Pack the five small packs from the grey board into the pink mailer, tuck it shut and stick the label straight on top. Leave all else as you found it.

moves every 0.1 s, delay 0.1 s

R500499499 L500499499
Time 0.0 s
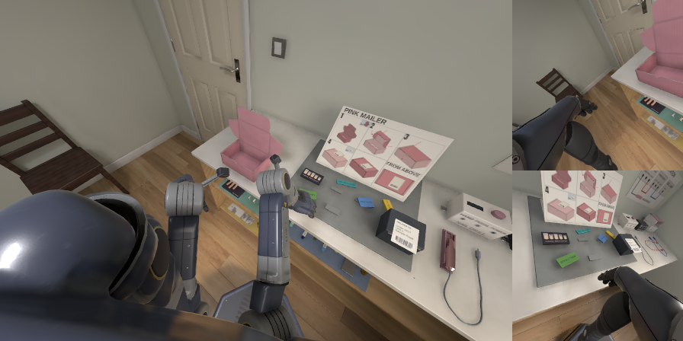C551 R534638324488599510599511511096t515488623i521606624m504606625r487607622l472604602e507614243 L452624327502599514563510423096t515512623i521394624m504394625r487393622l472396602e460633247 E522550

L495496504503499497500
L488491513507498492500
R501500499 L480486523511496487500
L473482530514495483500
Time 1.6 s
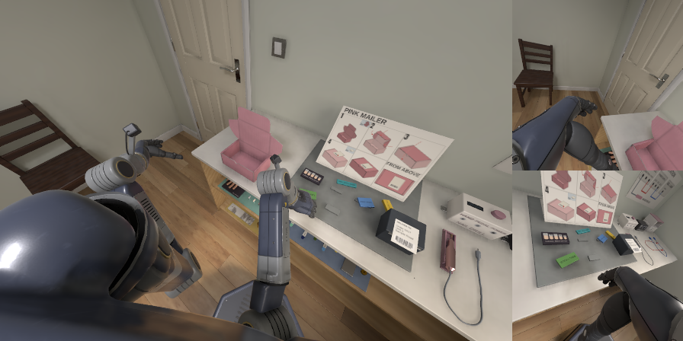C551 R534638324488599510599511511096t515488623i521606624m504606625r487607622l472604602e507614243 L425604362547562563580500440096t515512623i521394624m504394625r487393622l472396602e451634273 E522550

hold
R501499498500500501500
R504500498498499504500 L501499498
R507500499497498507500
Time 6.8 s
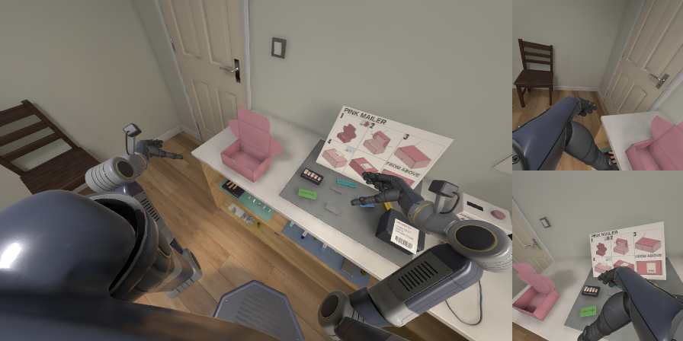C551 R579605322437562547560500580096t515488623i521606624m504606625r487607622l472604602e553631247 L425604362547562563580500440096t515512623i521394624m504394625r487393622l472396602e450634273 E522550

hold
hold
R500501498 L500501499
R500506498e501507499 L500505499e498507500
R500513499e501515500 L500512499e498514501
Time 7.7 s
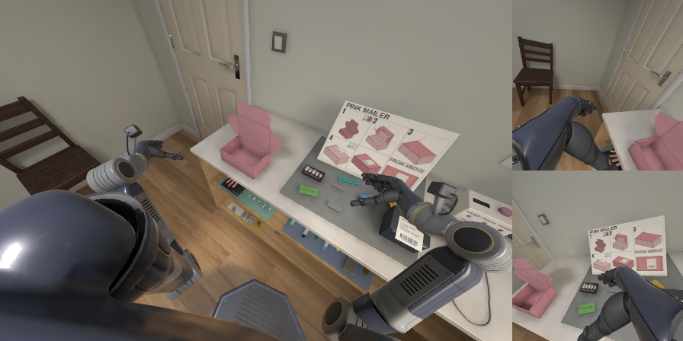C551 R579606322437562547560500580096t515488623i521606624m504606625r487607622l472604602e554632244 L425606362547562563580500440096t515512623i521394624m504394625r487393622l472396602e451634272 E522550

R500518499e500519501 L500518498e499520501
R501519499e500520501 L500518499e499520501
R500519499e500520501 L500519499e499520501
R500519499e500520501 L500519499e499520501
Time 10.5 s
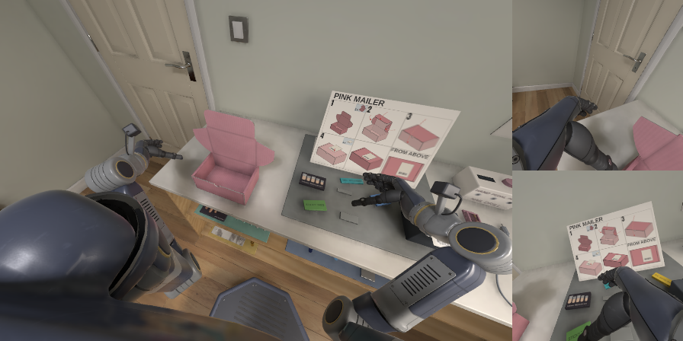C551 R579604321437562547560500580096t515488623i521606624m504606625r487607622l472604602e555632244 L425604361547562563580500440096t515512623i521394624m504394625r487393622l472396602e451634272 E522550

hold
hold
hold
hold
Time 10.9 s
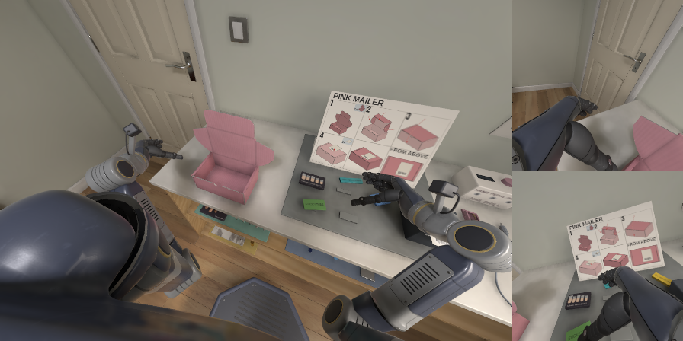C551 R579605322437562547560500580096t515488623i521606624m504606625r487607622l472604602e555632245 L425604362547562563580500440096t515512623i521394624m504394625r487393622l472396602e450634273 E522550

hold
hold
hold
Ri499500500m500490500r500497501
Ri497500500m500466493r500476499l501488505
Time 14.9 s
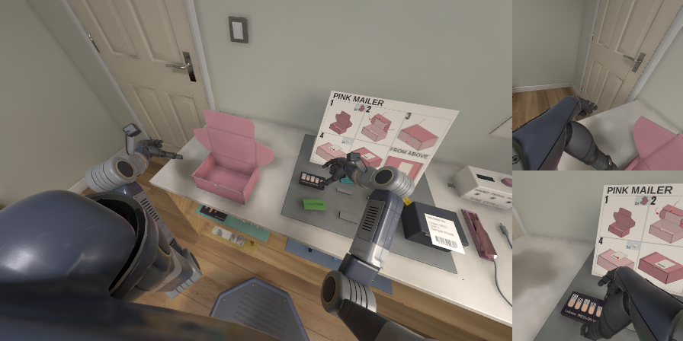C551 R565628353445581521535500594052t515501625i515592625m506544575r490540566l478539560e555626258 L425604362547562563580500440096t515512623i521394624m504394625r487393622l472396602e450634273 E522550

R484523505
R490522502
R497519500
R500511499
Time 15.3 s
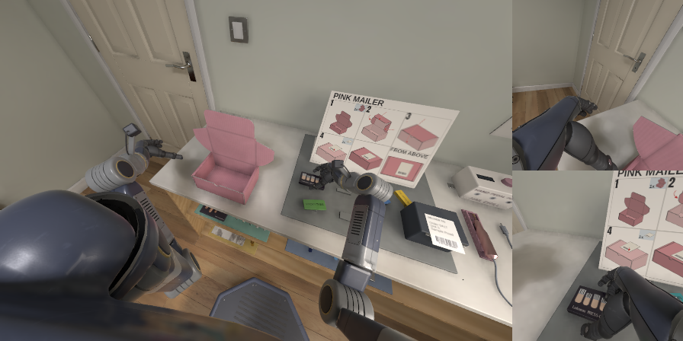C551 R560638355445581520535500594052t515501625i515592625m506544575r490540566l478539560e553628254 L425604362547562563580500440096t515512623i521394624m504394625r487393622l472396602e450634273 E522550

hold
hold
Rt500504500i500495500
Rt500511500i500487500
Rt500511500i500487500
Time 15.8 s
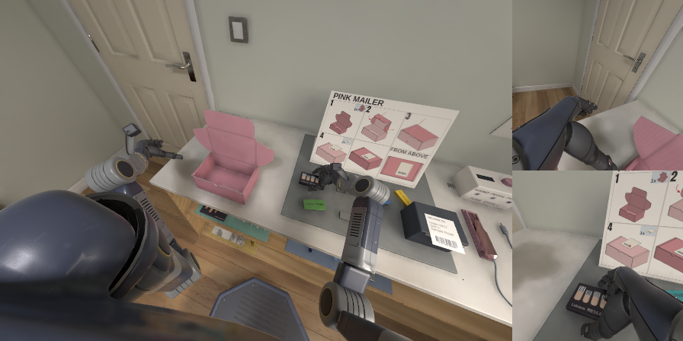C551 R560640355445581521535500594050t515502625i515591625m506544575r490540566l478539560e553629253 L425604362547562563580500440096t515512623i521394624m504394625r487393622l472396602e450634273 E522550

Rt500511500i500489500
Rt500498500i500499500
Rt500502500i501496500m500500499
Rt500507499i501492499m500500497r500500498l501500498
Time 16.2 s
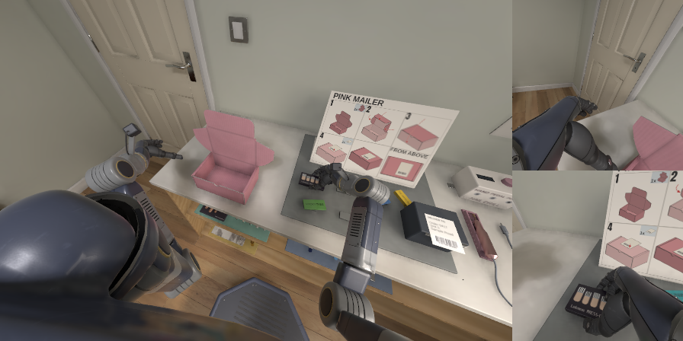C551 R560640355445581521535500594038t515510625i515581625m506544575r490540566l478539560e553629253 L425604362547562563580500440096t515512623i521394624m504394625r487393622l472396602e450634273 E522550

Rt500512499i501489499r500500497
Rm500500497r500500497l501500497
Rt501513499i501488499m500500497r500500497
Rm500500497r500500497l501500498
R500494499m500500497r500500497l500500498
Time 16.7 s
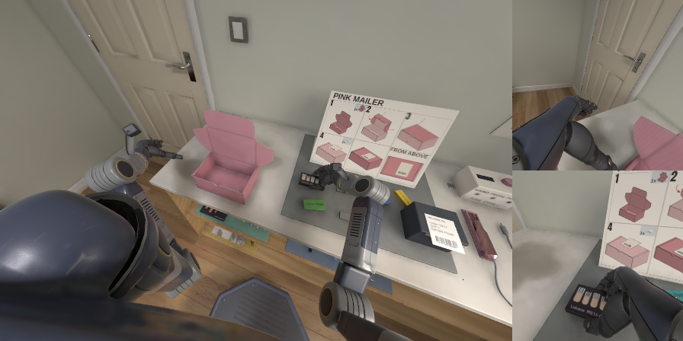C551 R560640355445581521535500594035t515511624i515579625m506544570r490540563l479539557e553629253 L425604362547562563580500440096t515512623i521394624m504394625r487393622l472396602e450634273 E522550

R500488499m500500497r500500497l500500498
R501480500
R501474499m500500497r500501497l500501498
R500470499
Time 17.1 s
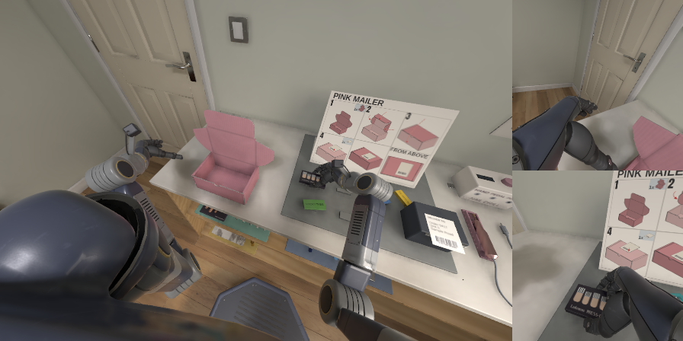C551 R560636355445581521535500594035t515511624i515579625m506544567r490540560l479539554e553628255 L425604362547562563580500440096t515512623i521394624m504394625r487393622l472396602e450634273 E522550

R500472499m500500497l500501498
R500483499
R500494499m500501498r499501499l500501499
hold
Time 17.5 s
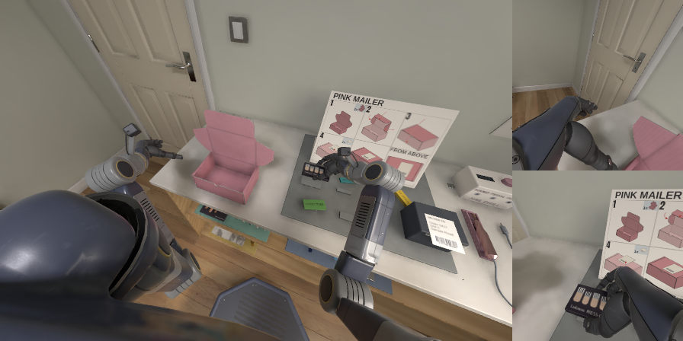C551 R560624355446581521535500594035t515511624i515579625m506544563r490541557l478541552e554625260 L425604362547562563580500440096t515512623i521394624m504394625r487393622l472396602e450634273 E522550

hold
R492491494r500502499
R483482489
R471483482500499500500
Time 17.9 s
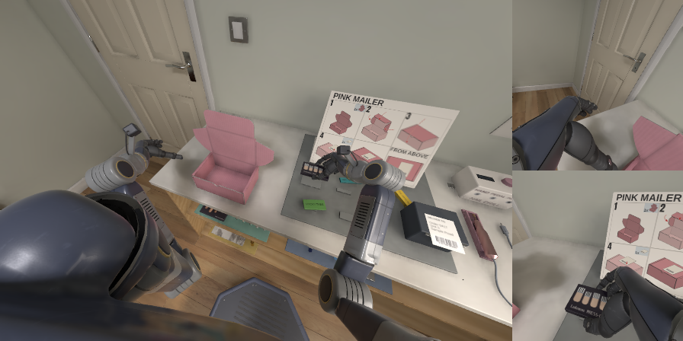C551 R557622354445581521535500594036t515511624i515579625m506545562r490542556l478541551e553625259 L425604362547562563580500440096t515512623i521394624m504394625r487393622l472396602e450634273 E522550

R462489477
R458493475500498500500
R458496474
R457498475499498500500
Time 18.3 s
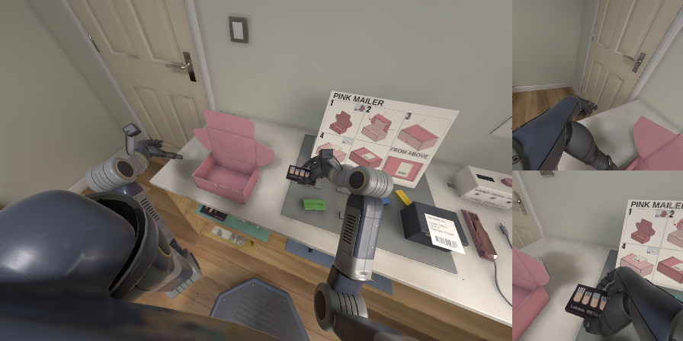C551 R540617344445581520533499594036t515511624i515579625m506545562r490543556l478541551e550628254 L425604362547562563580500440096t515512623i521394624m504394625r487393622l472396602e450634273 E522550

R456499477
R454498483500498499500e490503489
R452498490
R452497500500498500500
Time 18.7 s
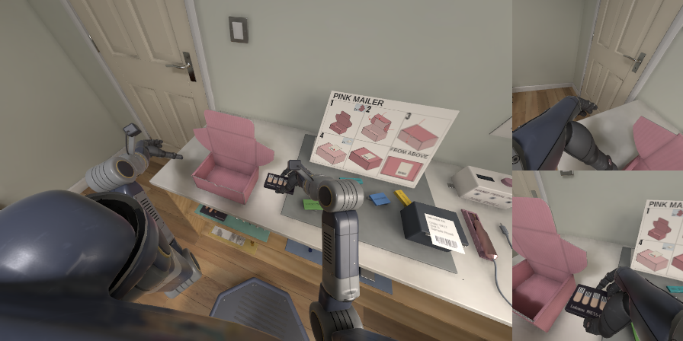C551 R520617336446582518531499595036t515511624i515579625m506545562r490543556l478541551e547631246 L425604362547562563580500440096t515512623i521394624m504394625r487393622l472396602e450634273 E522550

R453497509
R454498516500498500500
R456498521
R457497523500499500500
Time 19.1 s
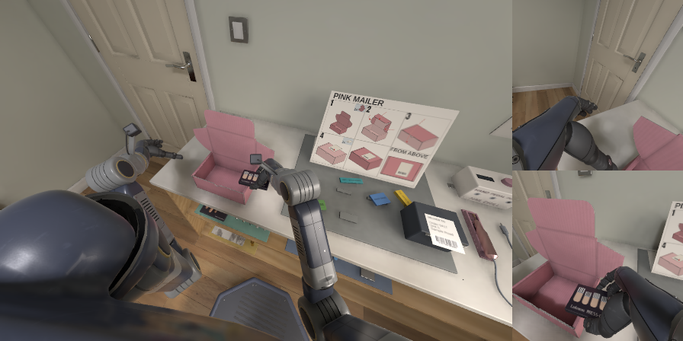C551 R502616340446582517529500596036t515511624i515579625m506545562r490543556l478541551e541628251 L425604362547562563580500440096t515512623i521394624m504394625r487393622l472396602e450634273 E522550

R457497523500499500500
R458497523500499499500
R458499523
R462507522501499500500
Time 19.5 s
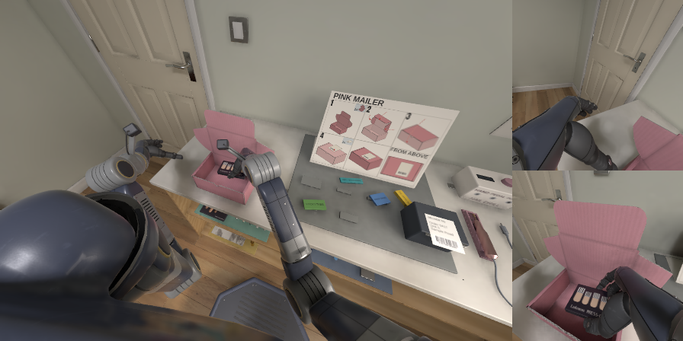C551 R480615352446583515527500596036t515511624i515579625m506545562r490543556l478541551e532620261 L425604362547562563580500440096t515512623i521394624m504394625r487393622l472396602e450634273 E522550

R467516519
R479527514
R491536508t502512499
R500541504500500501500
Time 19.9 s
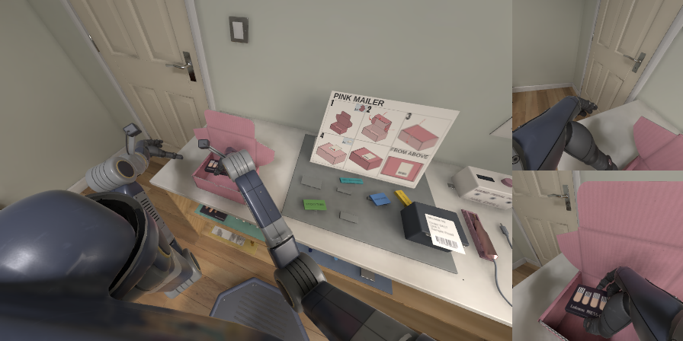C551 R467624359446583515526500596036t515511624i515579625m506545562r490543556l478541551e527615265 L425604362547562563580500440096t515512623i521394624m504394625r487393622l472396602e451634273 E522550

R503540502
R503533501500500500500
R501524500t500509499i500491499
R501512499t500503500i500497500
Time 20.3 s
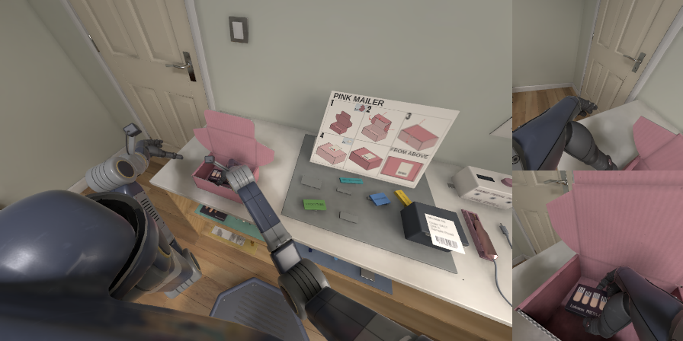C551 R467640361446583514526500597036t516511624i515579625m506545562r490543556l478541551e529618263 L425604362547562563580500440096t515512623i521394624m504394625r487393622l472396602e450634273 E522550

R501503499t500499500i500501500
Rt500498500i501502500
Rt500497500i500503500
Rt500496500i500504500
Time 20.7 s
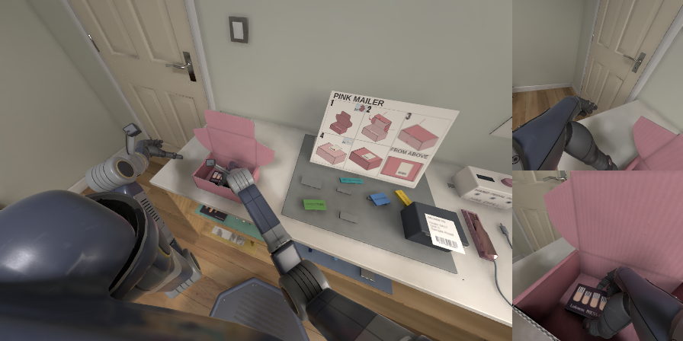C551 R467643361446583514526500597039t516509624i515581625m506545562r490543556l478541551e530618262 L425604362547562563580500440096t515512623i521394624m504394625r487393622l472396602e450634273 E522550

Rt500495500i500507500m500499505r500498504l500499502
Rt499497500m500499506r500499504l501498505
Rm500501507r500498507l500499504
Rm500500506
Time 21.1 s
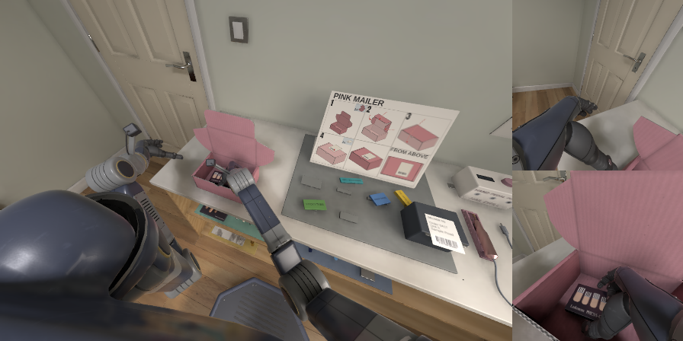C551 R467643361446583514526500597046t516505624i515588626m506544566r490541559l478540554e530618262 L425604362547562563580500440096t515512623i521394624m504394625r487393622l472396602e450634273 E522550

Rm500500505r500500503l500500502
Rm500499504r500500502
Rr500500502
Rl500500502
Rr500500502
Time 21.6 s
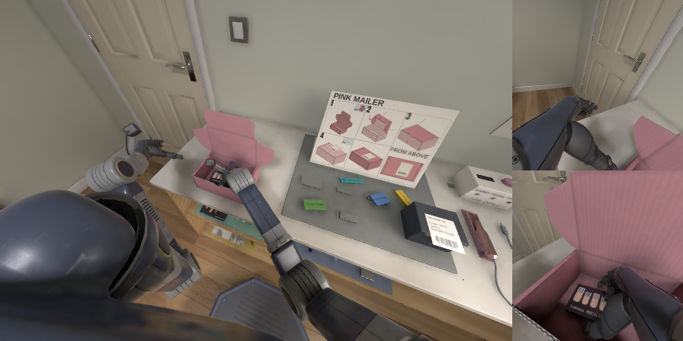C551 R467643361446583514526500597046t515504624i515588625m506544574r490541564l478540557e530618262 L425604362547562563580500440096t515512623i521394624m504394625r487393622l472396602e450634273 E522550

R501497498
R500486498l501500501
R500472498
R499459497l501499501
R501453494t500503500i500497500
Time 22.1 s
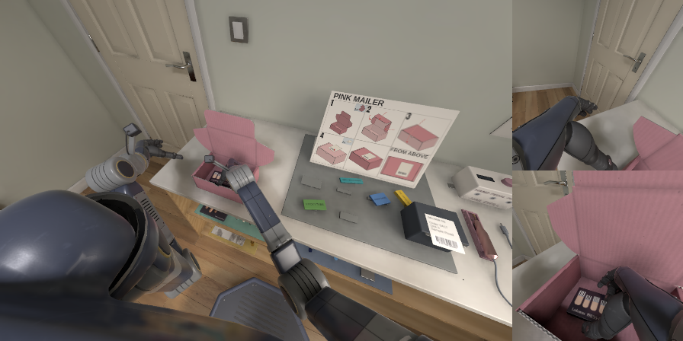C551 R467638361446583514526500597046t515504624i515588625m506543574r490541566l478540559e529617263 L425604362547562563580500440096t515512623i521394624m504394625r487393622l472396602e450634273 E522550

R510453489501499500500t500505500i500496500m500500499r500500499l500500499
R522461483501498499500t500503500i500498500m501500500l500500499
R534477479500497499500t500504500i500496500m500500499
R543492477500495499500t500499500i500501500m500500501l500500501
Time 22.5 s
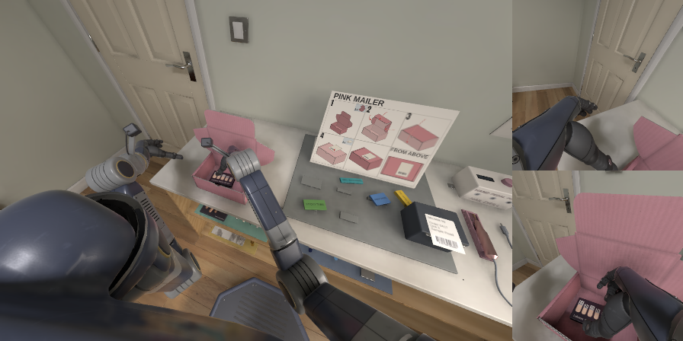C551 R472617356446583515525499597041t515508624i515585625m506544574r490540566l479539559e529616265 L425604362547562563580500440096t515512623i521394624m504394625r487393622l472396602e451634273 E522550

R547500477500495499500t500499500i500501500
R548502476500495499500
R548503477500495499500e518515482
R548503478500496499500
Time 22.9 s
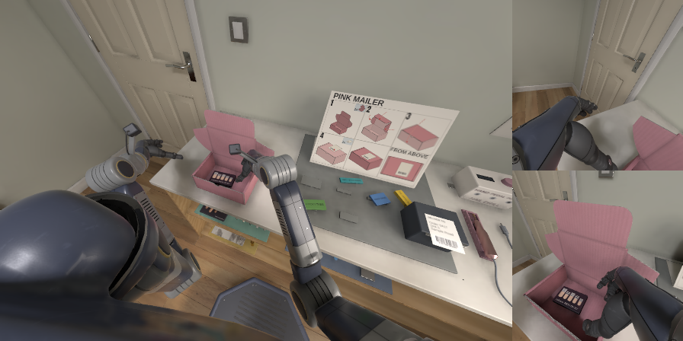C551 R491615346447584511518498598042t515508624i515586625m506543575r490540566l479539560e537624258 L425604362547562563580500440096t515512623i521394624m504394625r487393622l472396602e450634273 E522550

R549502481500496498500
R550502484500495497500
R551503488500495497500
R552503492499496496500
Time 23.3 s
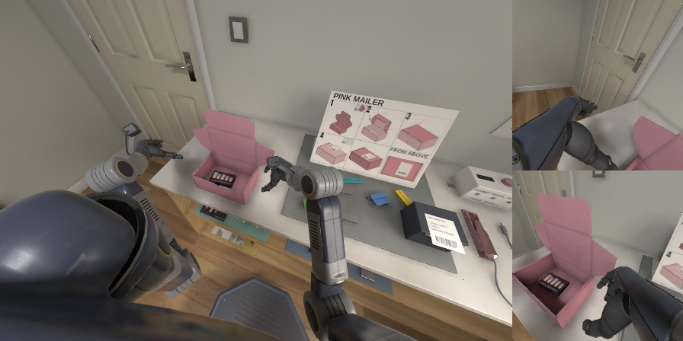C551 R513616338448585509512497599042t515508624i515586625m506544575r490540566l479539560e545628252 L425604362547562563580500440096t515512623i521394624m504394625r487393622l472396602e450634273 E522550

R552503496499496495500
R551502498500495495500
R551502499500495495500
R552502499500496494500
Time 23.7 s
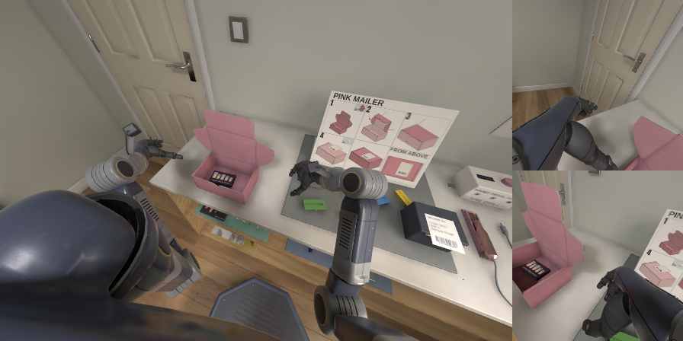C551 R535618336454588505505497600042t515508624i515586625m506544575r490540566l479539560e550628253 L425604362547562563580500440096t515512623i521394624m504394625r487393622l472396602e450634273 E522550

R551502499500496494500
R551502498500496495500
R551501499500496495500
R551502499500496494500
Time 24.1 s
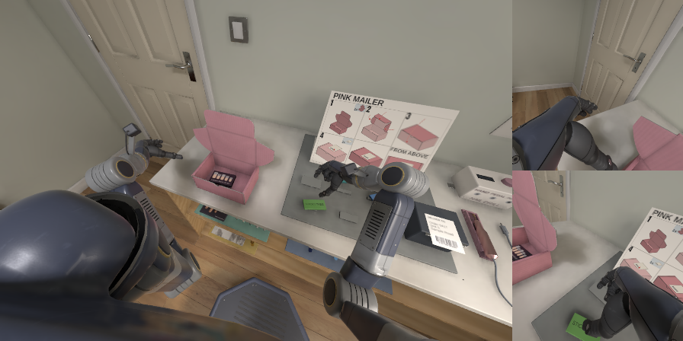C551 R558619336461592502498497600042t515508624i515586625m506544575r490540566l479539560e557626258 L425604362547562563580500440096t515512623i521394624m504394625r487393622l472396602e450634273 E522550

R551502498500496494500
R551502498500496494500e519488514
R551502499500496494500
R551502499500496495500
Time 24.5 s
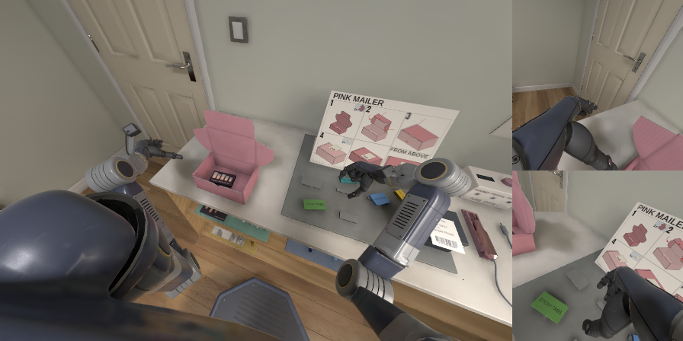C551 R579620335468595500492497600042t515508624i515586625m506544575r490540566l479539560e566622264 L425604362547562563580500440096t515512623i521394624m504394625r487393622l472396602e450634273 E522550

R551502499500496495500
R550502499500496494500
R550502498500496494500
R548504498500497494500
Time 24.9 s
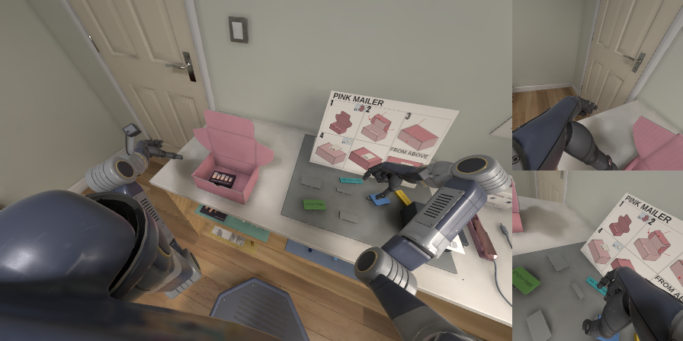C551 R602622336475597498485499599042t515508624i515586625m506544575r490540566l479539560e577615269 L425604362547562563580500440096t515512623i521394624m504394625r487393622l472396602e450634273 E522550

R536510499500498495500
R521515499501498497500
R509510499
R502503499
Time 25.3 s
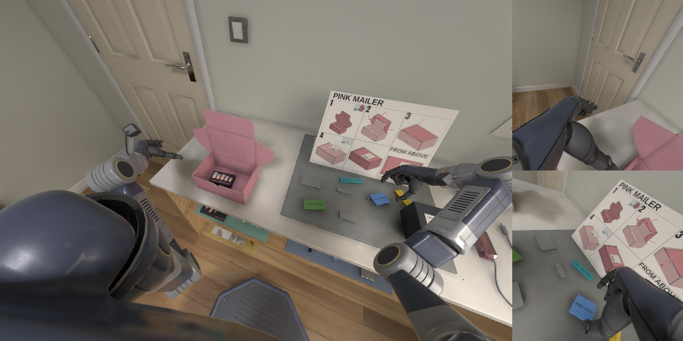C551 R621626335483598496480500598042t515508624i515586625m506544575r490540566l479539560e586611269 L424604362547562563580500440096t515512623i521394624m504394625r487393622l472396602e450634273 E522550

hold
hold
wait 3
R499499500
hold
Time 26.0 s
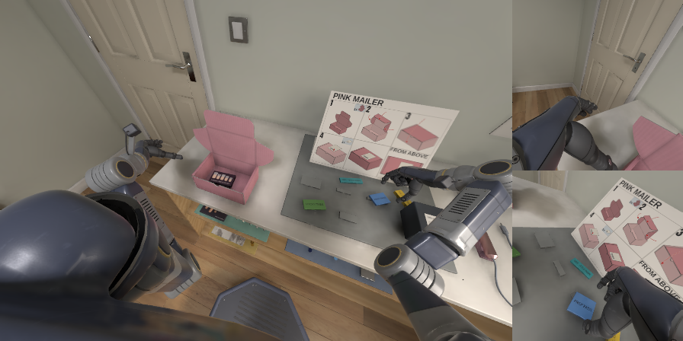C551 R621627335483599497480500598042t515508624i515586625m506544575r490540566l479539560e586611269 L424604362547562563580500440096t515512623i521394624m504394625r487393622l472396602e450634273 E522550

hold
hold
R496510498
R492521497
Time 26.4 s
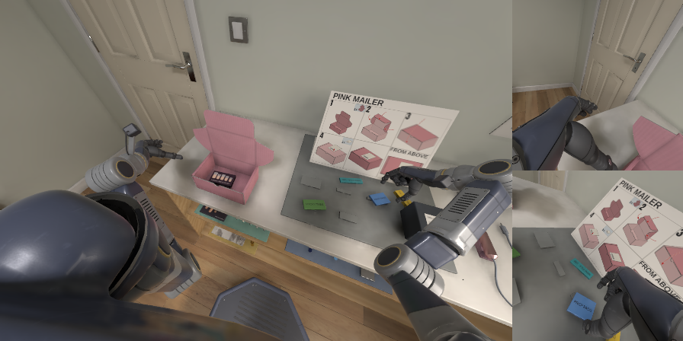C551 R621627335483599497480500598042t515508624i515586625m506544575r490540566l479539560e586611269 L424604362547562563580500440096t515512623i521394624m504394625r487393622l472396602e450634273 E522550

R493522498500501500500
R496519499
R498517499
R499514499
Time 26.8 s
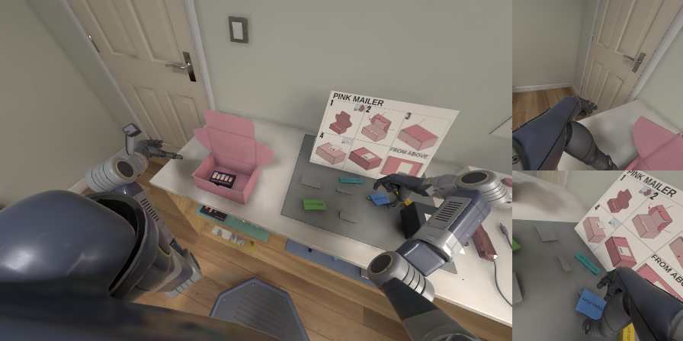C551 R619637335483598497481500598042t515508624i515586625m506544575r490540566l479539560e582615266 L424604362547562563580500440096t515512623i521394624m504394625r487393622l472396602e450634273 E522550

R500507499
R500502499
hold
Rt500504500i500496500
Rt500512500i500488500
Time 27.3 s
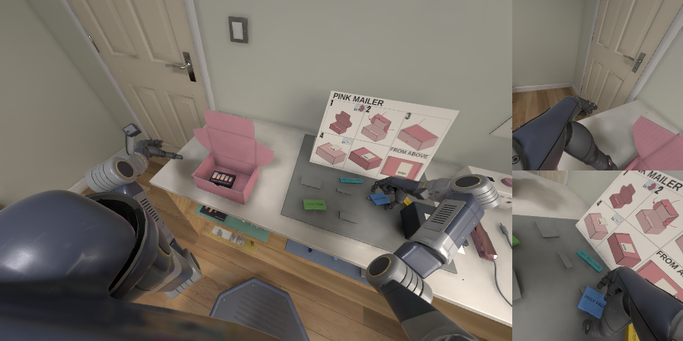C551 R619640335483599497481500598042t515508624i515586625m506544575r490540566l479539560e582616265 L424604362547562563580500440096t515512623i521394624m504394625r487393622l472396602e450634273 E522550

Ri500488500
Rt500510500i500489500
Rt500503500i500498500
Rt500501499i500496499m500500499l500500499
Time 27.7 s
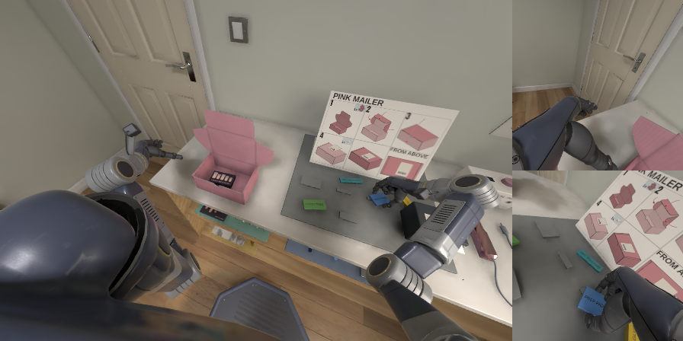C551 R619640335483599497481500598026t515518625i515575626m506544575r490540566l479539560e582616265 L424604362547562563580500440096t515512623i521394624m504394625r487393622l472396602e450634273 E522550

Rt501505499i501492498m500500497r500500498l500500497
Rt501509499i501488498r500500497l501500497
Rt501510499i501490499m500500497r500500497
Rt500513498i501489498m500500497r500500497l501501497
Rm500500497r500500497
